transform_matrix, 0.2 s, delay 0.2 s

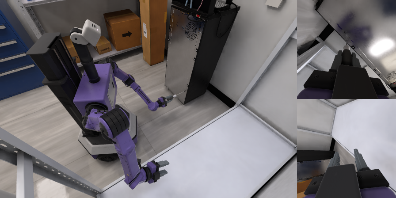R 440 -445 444, 81 31 -50, -21 -64 -74, 47. L 599 242 243, 89 46 -1, -27 53 80, 29. Base. Camera 354 -671 1312, 2 65 -76, 100 -6 -3
right matrix: 0.553 -0.212 0.806 0.440 -0.700 -0.642 0.312 -0.445 0.451 -0.737 -0.504 0.444; gripper: 0.047
left matrix: -0.372 -0.270 0.888 0.599 0.710 0.534 0.459 0.242 -0.599 0.801 -0.007 0.243; gripper: 0.029
base: 0.000 0.000 0.000

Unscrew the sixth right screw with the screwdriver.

left matrix: -0.434 0.157 0.887 0.599 0.833 -0.305 0.462 0.244 0.343 0.939 0.002 0.243; gripper: 0.020
